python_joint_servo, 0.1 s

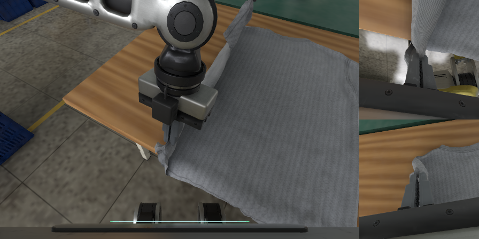R joints 112 27 -117 80 -114 66 83, 656 -203 168, 67 -27 -70, -37 -93 0, 4. L joints 107 13 -103 116 115 -80 67, 263 16 80, -22 12 -97, -49 -87 0, 2. Torso joints 316. Base. Head 0 57. Camera 110 0 376, 54 0 -84, 0 -100 0
right.servo_j([1.954, 0.463, -2.037, 1.391, -1.990, 1.154, 1.450])
right.gripper.move(0.004)
left.servo_j([1.870, 0.229, -1.794, 2.018, 2.012, -1.399, 1.170])
left.gripper.move(0.002)
torso.move(0.316)
base.move(0.000, 0.000, 0.000)
head.move(0.000, 0.995)

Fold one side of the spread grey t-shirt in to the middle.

right.servo_j([1.973, 0.516, -2.055, 1.453, -2.011, 1.225, 1.535])
right.gripper.move(0.006)
left.servo_j([1.860, 0.185, -1.786, 1.991, 2.030, -1.403, 1.186])
left.gripper.move(0.000)
head.move(0.000, 0.993)
